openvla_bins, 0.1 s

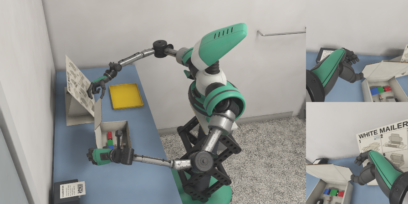R -330 -31 1799, -1 96 -29, -100 -2 -4, 41, tips 15 19 124, 24 75 126, 6 75 125, -10 41 66, -21 39 60. L -262 227 1479, -26 -4 96, 95 -16 25, 42, tips 15 -18 125, 21 -75 126, 4 -75 125, -13 -76 122, -27 -78 109. Base. Camera 2150, 3 -79 -62

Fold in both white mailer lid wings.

128 136 122 128 128 128 96 128 131 128 128 125 128 129 124 128 128 128 128 128 128 128 126 124 137 128 128 128 105 128 126 128 128 130 128 128 130 128 128 132 128 128 132 128 128 128 128
